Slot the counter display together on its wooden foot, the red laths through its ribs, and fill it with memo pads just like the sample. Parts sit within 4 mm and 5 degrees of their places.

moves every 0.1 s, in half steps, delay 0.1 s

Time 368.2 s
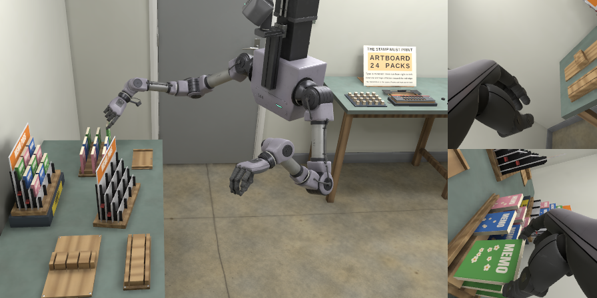C530 R368759751437577490506491401048t515503625i524587625m505545565r488542558l472539553e474724796 L521725569468580450581550529014t515468624i522438625m505439625r488438622l469437610e609752628

R534492495502504500500
R553488476502506500500
R569488452500508500500
R576490434498508500500
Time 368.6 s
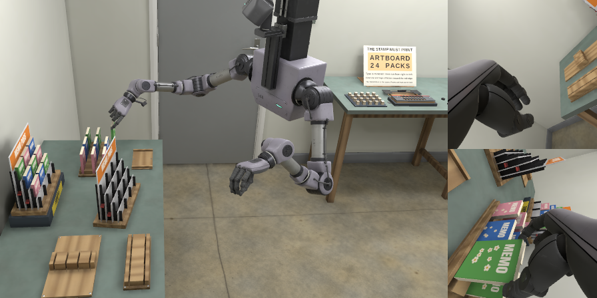C530 R377757748436577493502492400048t515503625i524587625m505545565r488542558l472539553e479725802 L521725569468581450581550530014t515468624i522438625m505439625r488438622l469437610e609752628

R572492432498506500500
R556494446498506500500
R537498467
R520498485t502508500r500501499l500500499
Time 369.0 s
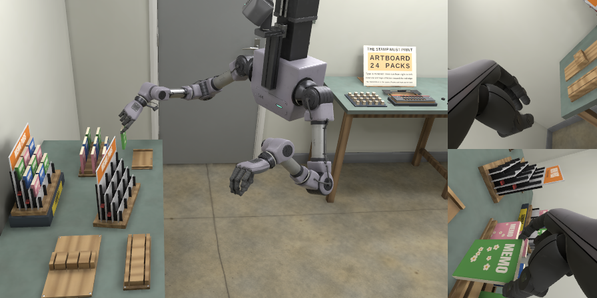C530 R391755735436577496497491400048t515503625i524587625m505545565r488542558l472539553e487731805 L521725569468581450581550529014t515468624i522438625m505439625r488438622l469437610e609752628

R506498496
hold
R498500500
B500500501
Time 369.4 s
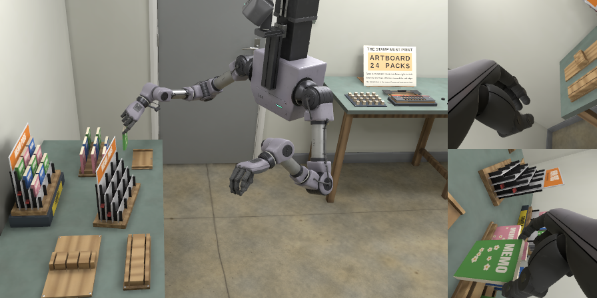C530 R392755734436577495497491400048t516503624i524587625m505545565r488543557l472539552e488732805 L521725569468580450581550529014t515468624i522438625m505439625r488438622l469437610e609752628

B500500511
B500500528
B500500545
B500500553
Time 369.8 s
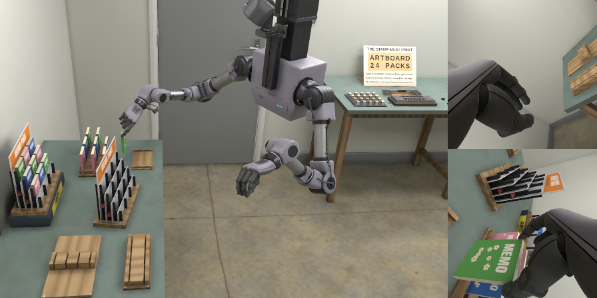C530 R392755724436577492502491400048t516503624i524587625m505545565r488543557l472539552e485732802 L530725566471581448579550534014t515468624i522438625m505439625r488438622l469437610e612752629

B500500550
B500500536
B500500517
hold
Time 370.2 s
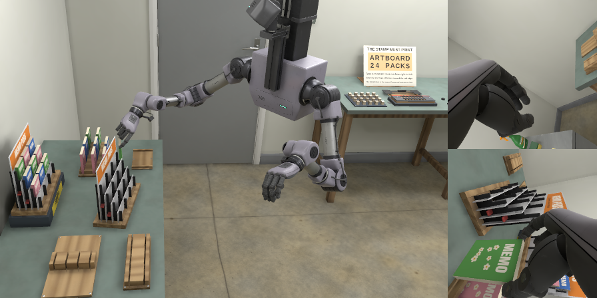C530 R393755699438577484515491402048t516503624i524587625m505545565r488543557l472539552e475732787 L550725561478580445574551544014t515468624i522438625m505439625r488438622l469437610e625752635

hold
hold
hold
hold
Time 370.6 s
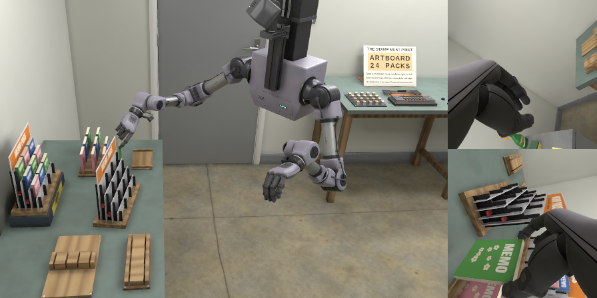C530 R393755700438577484515491402048t516503624i524587625m505545565r488543557l472539552e474732787 L550725561478580445574551544014t515468624i522438625m505439625r488438622l469437610e625752635

hold
R514488490500502500500
R532476477500504500500t499508500
R553460458500508500500
R568448440502512500500
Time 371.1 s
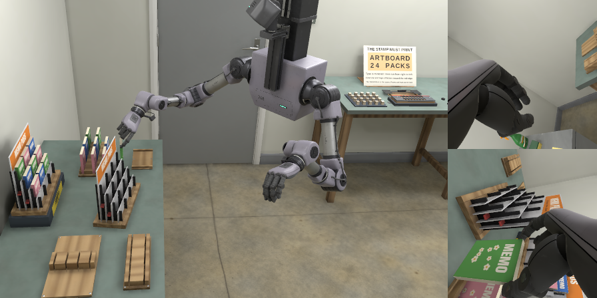C530 R396753698438577485514491401048t516503624i524587625m505545565r488543557l472539552e475733786 L550725561478581445574550544014t515468624i522438625m505439625r488438622l469437610e625752635

R570444428502514500500
R566446417500516500500t502508501
R553460405500518500500
R536480396500518500500
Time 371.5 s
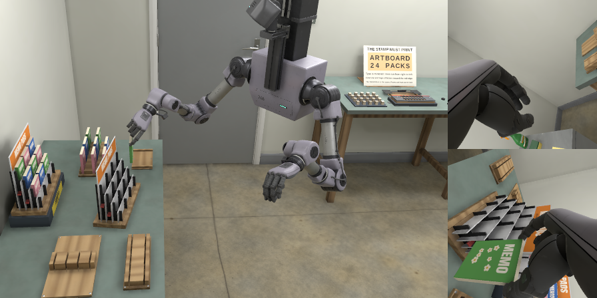C530 R410741683436577491504492400048t514503624i524587625m505545565r488543557l472539552e483749761 L550725561478580445574550544014t515468624i522438625m505439625r488438622l469437610e625753635

R516506395500518500500
R497526404500516500500
R482538432500510500500
R473538463
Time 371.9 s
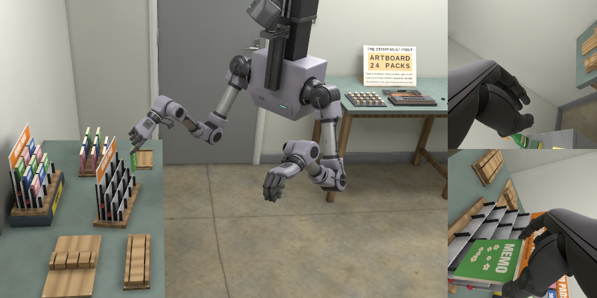C530 R414742662436577499490491401048t516503625i524587625m505545565r488543557l472539552e498752724 L550725561478580445574550544014t515468624i522438625m505439625r488438622l469437610e625753635

R476530484500502502500
R483520495
hold
hold
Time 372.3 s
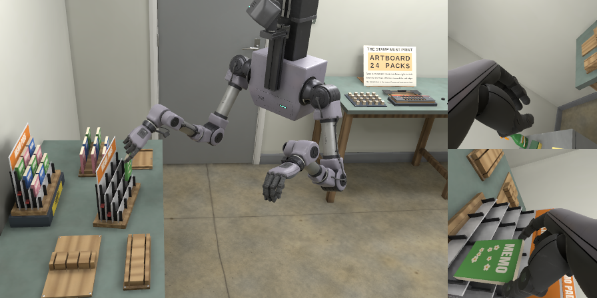C530 R410748657436577500488491401048t516503625i524587625m505545565r488543557l472539552e498751721 L550725561478580445574550544014t515468624i522438625m505439625r488438622l469437610e625752635

R498500502
hold
R500502500
R498508498
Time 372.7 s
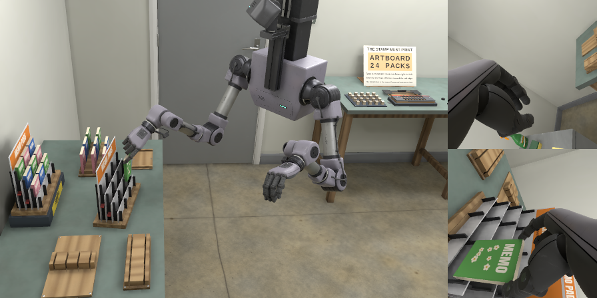C530 R409748657436577500488491401048t516503625i524587625m505545565r488543557l472539552e497751721 L550725561478581445574550544014t515468624i522438625m505439625r488438622l469437610e625752635

R496518497502498502500
R496526499
R498532500
R500528500
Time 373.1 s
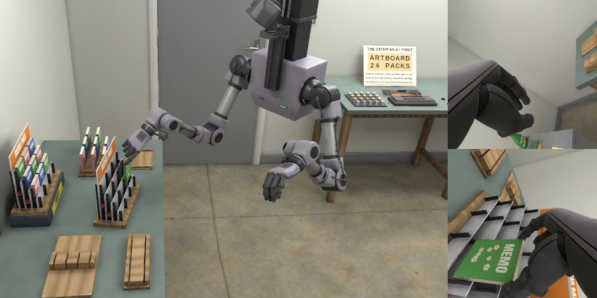C530 R409752657435576500489491401048t516503625i524587625m505545565r488543557l472539552e498752722 L550725561478581445574550544014t515468624i522438625m505439625r488438622l469437610e625752635

R500522500
R500512500
hold
hold
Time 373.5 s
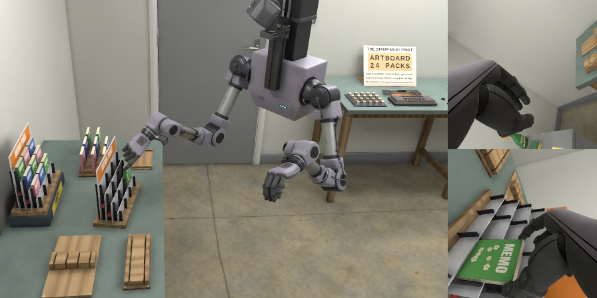C530 R409757657435576500489491401048t516503625i524587625m505545565r488543557l472539552e499753724 L550725561478581445574550544014t515468624i522438625m505439625r488438622l469437610e625752635

hold
R500512500
R500526500
R500536500
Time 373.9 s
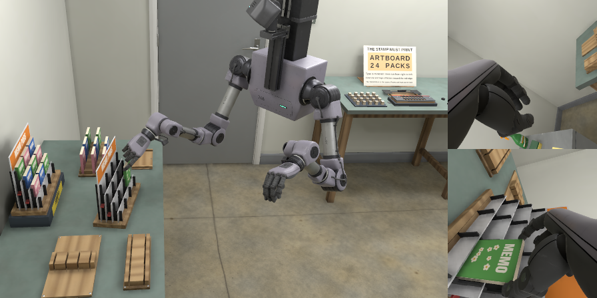C530 R408758657435576500489491401048t516503625i524587625m505545565r488543557l472539552e500753724 L550725561478580445574551544014t515468624i522438625m505439625r488438622l469437610e625752635

R500540500t499508500
R500532500
R500522500
R500508500
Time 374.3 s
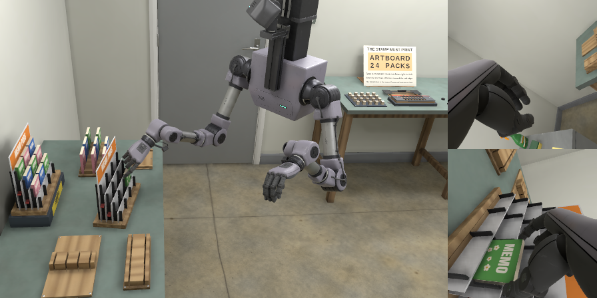C530 R408766657435576500489491401048t514503624i524587625m505545565r488543557l472539552e502754726 L550725561478581445574550544014t515468624i522438625m505439625r488438622l469437610e625752635

Rt502508500
hold
hold
Rt501504500i500496500
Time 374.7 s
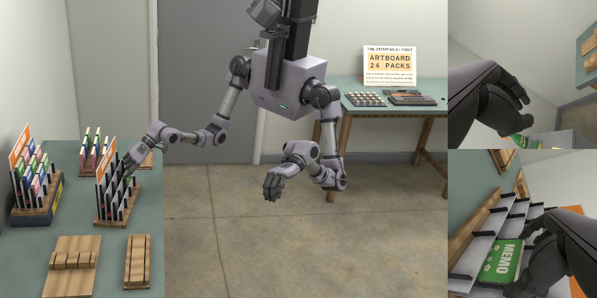C530 R408767657435576500489491401048t514503624i524587625m505545565r488543557l472539552e502754726 L550725561478580445574550544014t515468624i522438625m505439625r488438622l469437610e625752635

Rt499500500i500500501
Rt499500500i500501500
Rt499499500
Rt500499500i500501499
Rt500499500i500501500
Rt500495500i500505500
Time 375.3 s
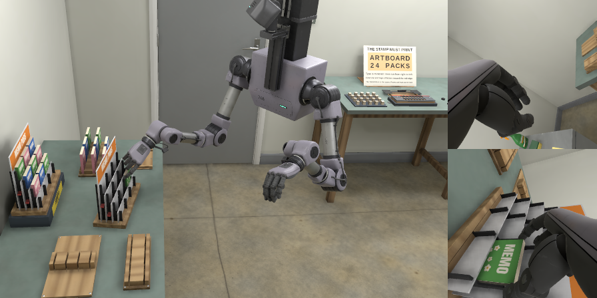C530 R409767657435576500489491401051t514501624i524589625m505545565r488543557l472539552e502754726 L550725561478581445574550544014t515468624i522438625m505439625r488438622l469437610e625752635

Rt501496500i501506500m500499504r500498504l500499504
Rm500499507r500498506
Rt501501500i500502500m500499507r500498507l500499505
Rm500500505r500499505l500499504
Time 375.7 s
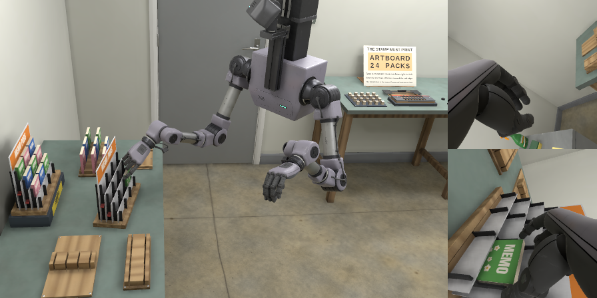C530 R408767657435576500489491401057t514497624i525594625m505543570r489541562l473538555e502754726 L550725561478581445574550544014t515468624i522438625m505439625r488438622l469437610e625752635

hold
Rl500500502
Rm500500501r500500501
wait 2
R504490501t500499500i500501500
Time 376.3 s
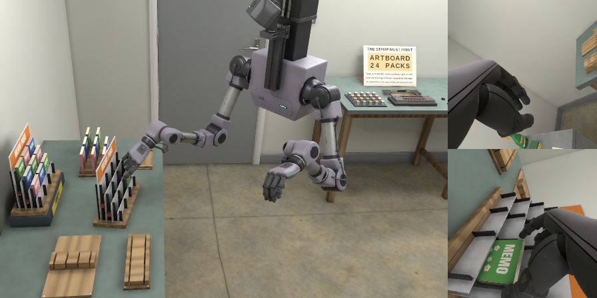C530 R408767657435576500489491401056t515498624i525595625m505543574r489540566l473538559e502754726 L550725561478581445574550544014t515468624i522438625m505439625r488438622l469437610e625752635

R512478502
R521466505
R524460516502498500500
R513460547502494500500
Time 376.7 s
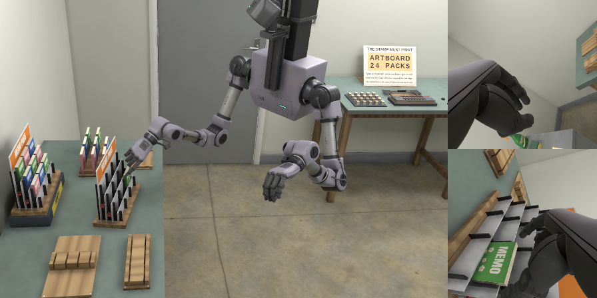C530 R412761658435576500489491401058t514497624i525596625m505543574r489540566l473538559e503755725 L550725561478580445574550544014t515468624i522438625m505439625r488438622l469437610e625752635

R494466578502492500500
R476472602502492500500
R461476609502490500500
R445484605500490498500
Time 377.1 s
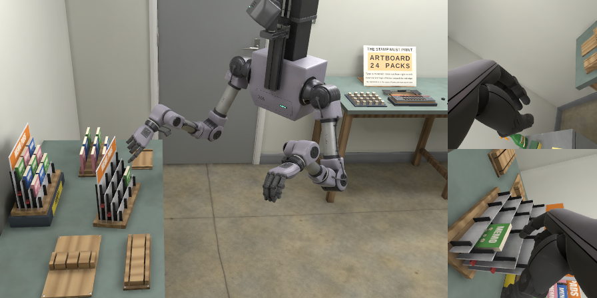C530 R410754675434575498495492400058t514497624i525596625m505543574r489540566l473538559e497756741 L550725561478581445574551544014t515468624i522438625m505439625r488438622l469437610e625752635

R432496597498490498500
R418510582498492498500
R408522569498492498500
R403534552498494498500
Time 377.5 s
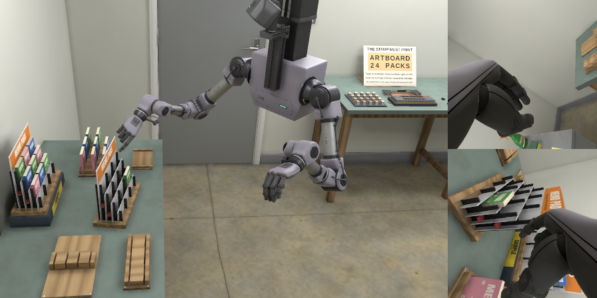C530 R394754694436576493502492400058t514497624i525596625m505543574r489540566l473538559e480743773 L550725561478581445574551544014t515468624i522438625m505439625r488438622l469437610e625752635

R407538538498496498500
R425534525
R449526512500498500500
R477514505
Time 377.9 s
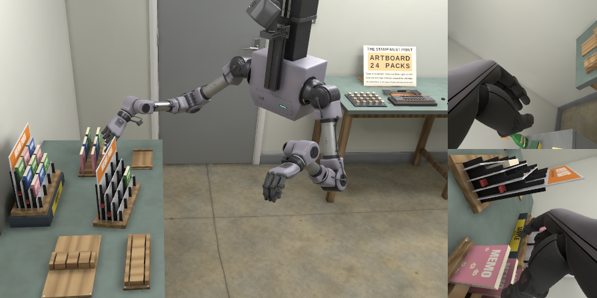C530 R376762702437577490505491401058t514497624i525596625m505543574r489540566l473538559e471736774 L550725561478580445574551544014t515468624i522438625m505439625r488438622l469437610e625752635

R494504501
hold
hold
R498516500
R498530500
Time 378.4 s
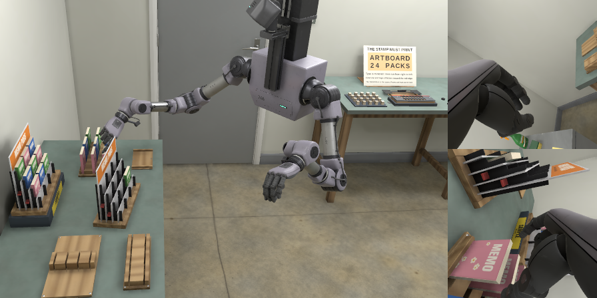C530 R374763702437577490505491401058t514497624i525596625m505543574r489540566l473538559e470735772 L550725561478581445574550544014t515468624i522438625m505439625r488438622l469437610e625752635

R500528500500500502500
R500520500
R500512500
R500504500
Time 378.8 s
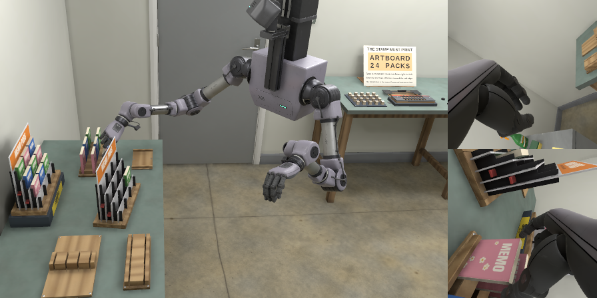C530 R374768702436577490505491401058t514497624i525596625m505543574r489540566l473538559e471737771 L550725561478581445574550544014t515468624i522438625m505439625r488438622l469437610e625752635

hold
Rt501504500i500497500
Rt500507500i499494500
Rt500507500i499494500
Rt500507500i499494500
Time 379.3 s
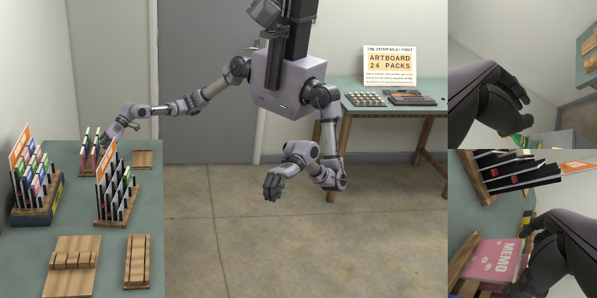C530 R374769702436577490505491401052t515501624i525593625m505543574r489540566l473538559e471737771 L550725561478581445574550544014t515468624i522438625m505439625r488438622l469437610e625752635

Rt500507500i499494500
Rt501504501i500496501
Rt501508501i500492501m500500498r500500498l500500498
Rt501509500m500500497r500500497
Rm500500497r500500497l500500497
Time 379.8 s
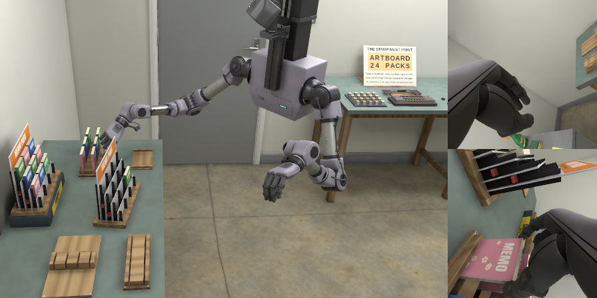C530 R374769702436577490505491401047t515504624i524589626m505544573r489540565l473538558e471737771 L550725561478581445574550544014t515468624i522438625m505439625r488438622l469437610e625752635

Rm500500497r500500497
Ri499492500m500500497r500500497l500500498
Rm500500497r500500497l500500498
hold
Rm500500497r500501498l500501498
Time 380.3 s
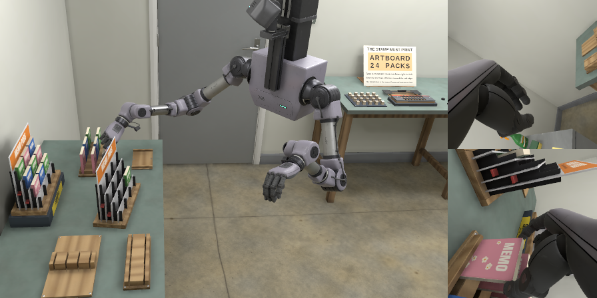C530 R374769702436577490505491401046t515505624i524589626m505544568r489540560l473538555e471737771 L550725561478581445574550544014t515468624i522438625m505439625r488438622l469437610e625752635

R500494500
R500486500
R500474500m500501498r500501499l500501499
R500466500
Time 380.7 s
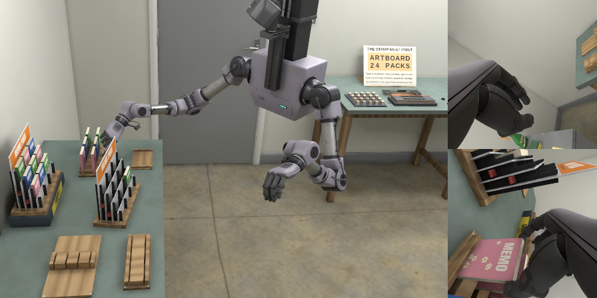C530 R374767702436577490505491401046t515505624i524589626m505544566r488541558l473539553e471737771 L550725561478581445574550544014t515468624i522438625m505439625r488438622l469437610e625752635

R500462500
R500464500
R498476500
hold
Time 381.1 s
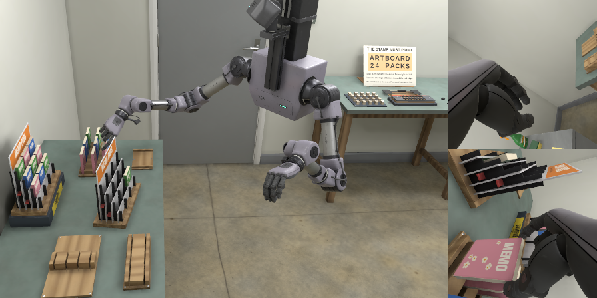C530 R374759702436576490505491401047t515505624i524589626m505545564r488542558l472540553e470734773 L550725561478581445574551544014t515468624i522438625m505439625r488438622l469437610e625752635

hold
hold
R517488497
R537474494500500498500
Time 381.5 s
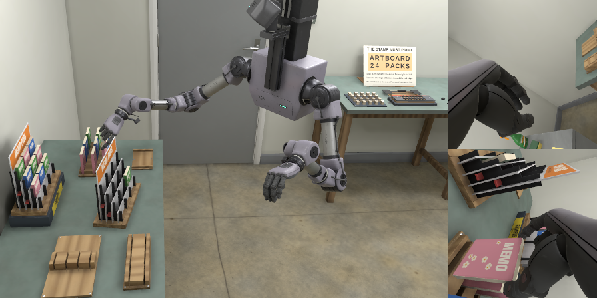C530 R374759702436577490505491401047t515505624i524589626m505545564r488542558l472540553e469734773 L550725561478580445574550544014t515468624i522438625m505439625r488438622l469437610e625752635

R560458489
R578446478500502498500
R587438463501504496500
R587436451
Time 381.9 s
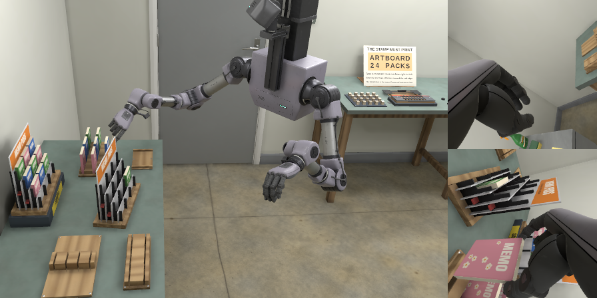C530 R388749699437577491504492400047t515505624i524589626m505545564r488542558l472540553e472734780 L550725561478581445574550544014t515468624i522438625m505439625r488438622l469437610e625752635

R579440435498502498500
R572446426498504498500
R564450415500504498500
R557454404500504498500
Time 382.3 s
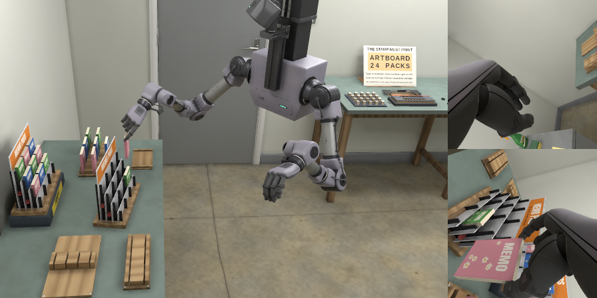C530 R405736685438578492501491400047t515505624i524589626m505545564r488542558l472540553e476742767 L550725561478581445574550544014t515468624i522438625m505439625r488438622l469437610e625753635

R549462394500504498500
R542470389500504498500
R534478384500504500500
R526488383502504502500
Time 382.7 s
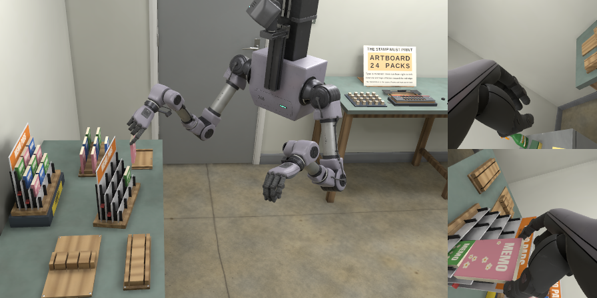C530 R415729662439579494498490400047t515505624i524589626m505545564r488542558l472540553e487748727 L550725561478580445574550544014t515468624i522438625m505439625r488438622l469437610e625753635

R516502381502506502500
R507514380500506502500
R493530386500506502500
R484542394499506504500
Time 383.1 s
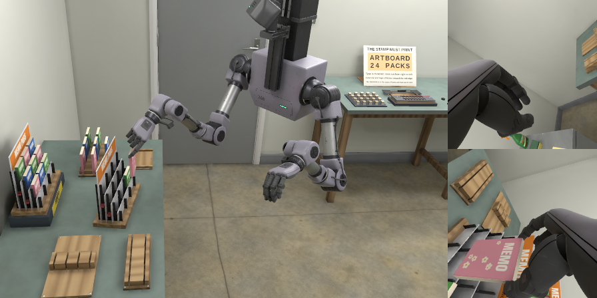C530 R418730637438579497494491401047t515505624i524589626m505545564r488542558l472540553e499740701 L550725561478580445574550544014t515468624i522438625m505439625r488438622l469437610e625753635

R476556405497504504500
R472562423497504504500
R467558450499504504500
R468548473
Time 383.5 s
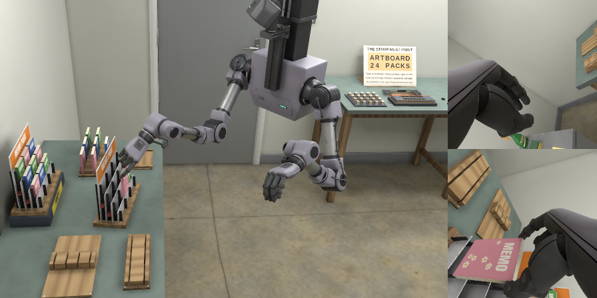C530 R412742618437578499490491401047t515505624i524589626m505545564r488542558l472540553e500733693 L550725561478580445574550544014t515468624i522438625m505439625r488438622l469437610e625753635

R473532492
R480520499498500502500t500508501l500500499
R490510500
hold
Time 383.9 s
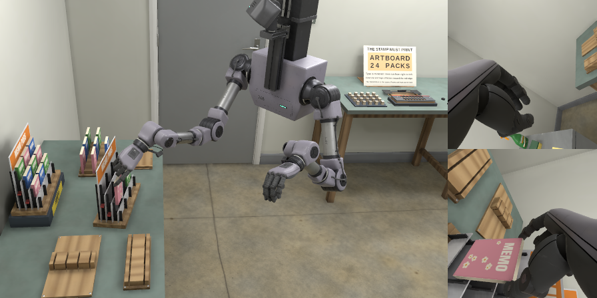C530 R407748616436577500489491401047t514505624i524589626m505545564r488542558l472540552e496730692 L550725561478580445574550544014t515468624i522438625m505439625r488438622l469437610e625752635

hold
hold
R496508499
R494518499500502498500
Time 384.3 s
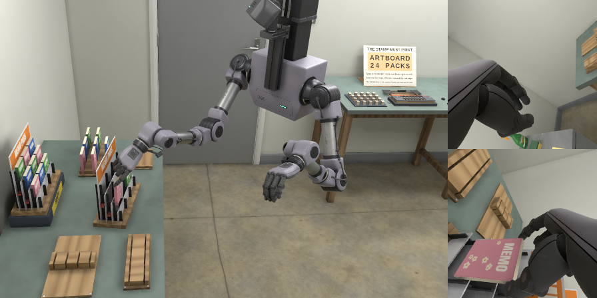C530 R407748616436577499490490401047t514505625i524589626m505545564r488542558l472539552e496730692 L550725561478581445574550544014t515468624i522438625m505439625r488438622l469437610e625752635

R496526499
R498528500
R500528500
R500522502
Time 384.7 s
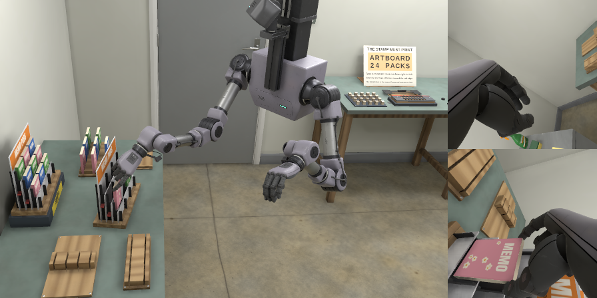C530 R406754616436577500489491401047t514505625i524589626m505545564r488542558l472539552e496731693 L550725561478581445574550544014t515468624i522438625m505439625r488438622l469437610e625752635

R500512500
hold
hold
hold
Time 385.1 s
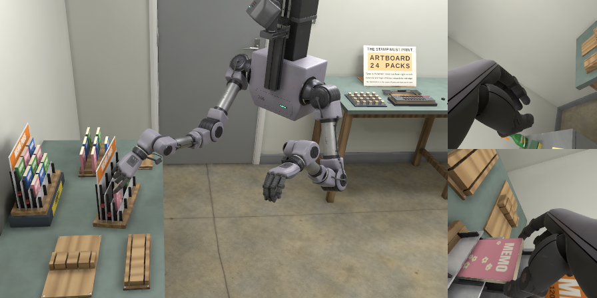C530 R406756616436577500489491401047t514505625i524589626m505545564r488542558l472539552e496731693 L550725561478581445574550544014t515468624i522438625m505439625r488438622l469437610e625752635

R500512500
R500526500
R500540502
R502542502
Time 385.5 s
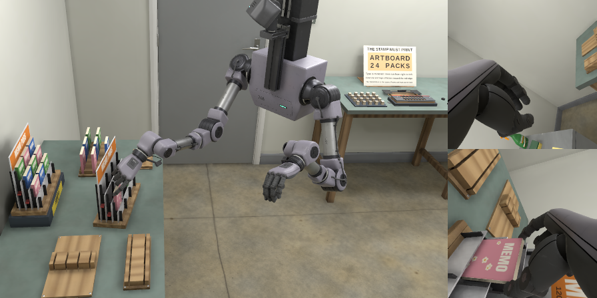C530 R406760616436577500489491401047t514505625i524589626m505545564r488542558l472539552e496732694 L550725561478581445574550544014t515468624i522438625m505439625r488438622l469437610e625752635

R502532500
R500520498
hold
R500502500
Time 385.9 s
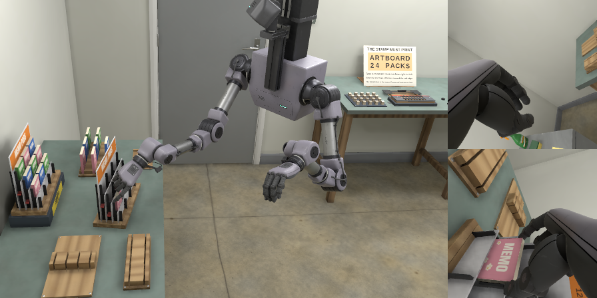C530 R406766616436577500489491401047t514505625i524589626m505545564r488542558l472539552e496733695 L550725561478581445574550544014t515468624i522438625m505439625r488438622l469437610e625752635

Rt502509500
hold
R500502500t502506500i500494500
Rt501502500i500498500
Rt500499500i500501500
hold
Rt500499500i500501500
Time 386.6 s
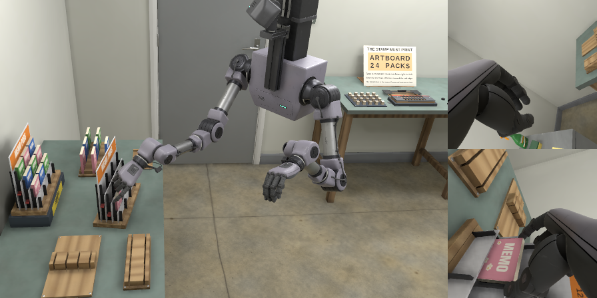C530 R406767616436577500489491401049t514503624i524590626m505545564r488542558l472539552e496733695 L550725561478581445574550544014t515468624i522438625m505439625r488438622l469437610e625752635

Ri500501500
Rt500497500i500503500
hold
Rm500499502r500499502l500499502
Rt501498500i500501500m500499505r500499505l500499504
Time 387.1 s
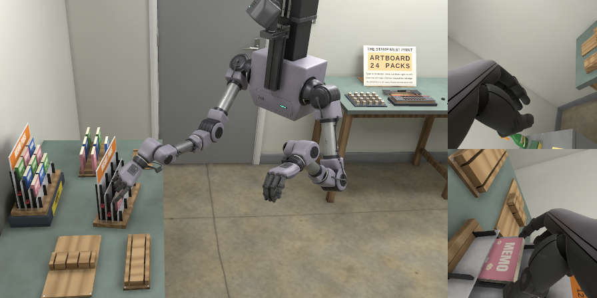C530 R406767616436577500489491401053t514501624i525593626m505545564r488542558l472539552e496733695 L550725561478581445574550544014t515468624i522438625m505439625r488438622l469437610e625752635

Ri500501500m500499507r500499506l500499505
Rm500500506r500499505l500499505
Rt501499500m500500505
Rr500500502
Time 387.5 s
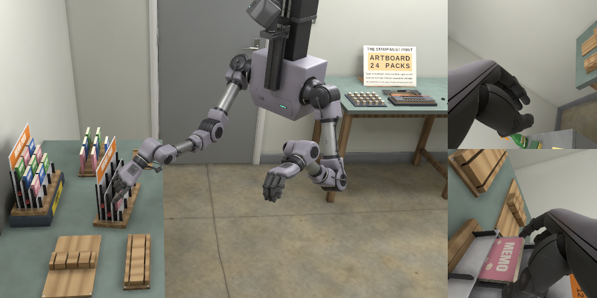C530 R406767616436577500489491401054t514499624i525594626m505543571r489540564l473538557e496733695 L550725561478580445574550544014t515468624i522438625m505439625r488438622l469437610e625752635

Rl500500501
hold
Rl500500501
R500498500t500498500i500501500
R502492500
